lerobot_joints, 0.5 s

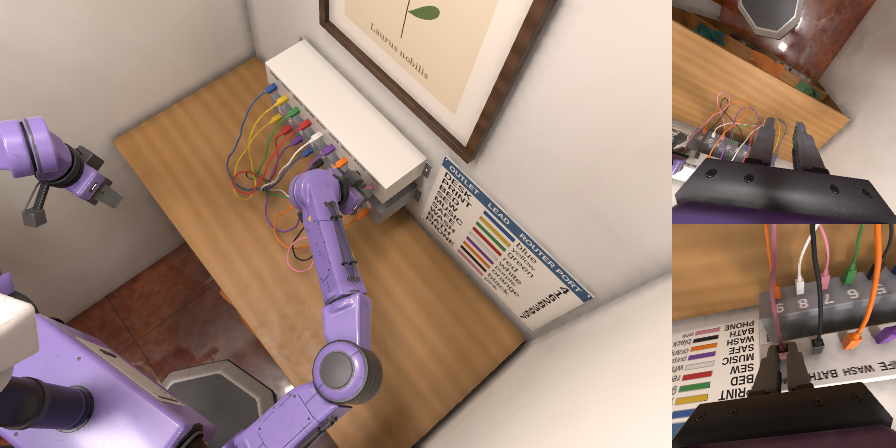R joints 114 24 68 76 51 84 -130, 696 -149 247, 61 -20 -76, 31 95 0, 14. L joints 141 55 90 112 3 -144 121, 351 200 423, 17 0 -98, 0 100 0, 27. Torso joints 726. Base. Camera 227 -364 1220, 35 21 -91, 54 -84 1
{"right_j1.pos": 113.9, "right_j2.pos": 23.5, "right_j3.pos": 68.5, "right_j4.pos": 76.5, "right_j5.pos": 51.4, "right_j6.pos": 83.7, "right_j7.pos": -129.5, "right_grip.pos": 15, "left_j1.pos": 140.7, "left_j2.pos": 54.8, "left_j3.pos": 90.2, "left_j4.pos": 112.5, "left_j5.pos": 2.9, "left_j6.pos": -143.6, "left_j7.pos": 121.2, "left_grip.pos": 29, "t1.pos": 725.7, "forward.pos": 0.0, "left.pos": 0.0, "turn_left.pos": 0.0}

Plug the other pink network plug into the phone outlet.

{"right_j1.pos": 113.8, "right_j2.pos": 23.4, "right_j3.pos": 68.3, "right_j4.pos": 75.9, "right_j5.pos": 51.0, "right_j6.pos": 83.0, "right_j7.pos": -129.3, "right_grip.pos": 0, "left_j1.pos": 140.3, "left_j2.pos": 54.6, "left_j3.pos": 90.3, "left_j4.pos": 112.1, "left_j5.pos": 2.6, "left_j6.pos": -143.5, "left_j7.pos": 121.0, "left_grip.pos": 29, "t1.pos": 725.8, "forward.pos": -0.1, "left.pos": 0.0, "turn_left.pos": 0.0}
